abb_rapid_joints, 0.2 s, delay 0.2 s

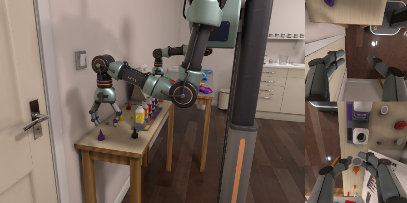R joints -6 55 87 55 -82 -8, 393 -541 161, 0 -1 -100, 100 10 0, 11, tips 0 -15 145, 12 13 146, -12 13 147. L joints 4 -2 107 -3 -111 -1, 430 226 173, 0 0 -100, -100 1 0, 56, tips 0 37 145, 12 -36 147, -12 -36 147. Torso joints 893. Base. Camera 49 991 513, 23 -93 -28, -97 -25 2
T_ROB_R: MoveAbsJ [-5.7,54.7,86.8,54.6,-82.4,-8.2], vmax, fine, tool0;
T_ROB_R: g_MoveTo 11.1;
T_ROB_R: Set_thumb [0.0,-15.3,144.8];
T_ROB_R: Set_index [11.5,12.9,146.1];
T_ROB_R: Set_middle [-11.5,12.8,146.7];
T_ROB_L: MoveAbsJ [3.9,-2.5,106.7,-2.7,-110.6,-1.3], vmax, fine, tool0;
T_ROB_L: g_MoveTo 55.8;
T_ROB_L: Set_thumb [0.0,37.0,145.1];
T_ROB_L: Set_index [11.5,-35.9,146.6];
T_ROB_L: Set_middle [-11.5,-35.9,146.6];
Set_torso [893.0];
Set_base [0.0,0.0,0.0];

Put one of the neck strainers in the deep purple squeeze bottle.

T_ROB_R: MoveAbsJ [-3.9,44.0,100.0,43.8,-93.6,-27.2], vmax, fine, tool0;
T_ROB_R: g_MoveTo 0.0;
T_ROB_R: Set_thumb [0.0,-5.1,140.7];
T_ROB_R: Set_index [11.5,6.0,143.7];
T_ROB_R: Set_middle [-11.5,4.4,143.2];
T_ROB_L: g_MoveTo 56.3;
T_ROB_L: Set_thumb [0.0,37.6,145.1];
T_ROB_L: Set_index [11.5,-35.8,146.6];
T_ROB_L: Set_middle [-11.5,-35.8,146.6];
Set_base [0.0,0.2,0.0];
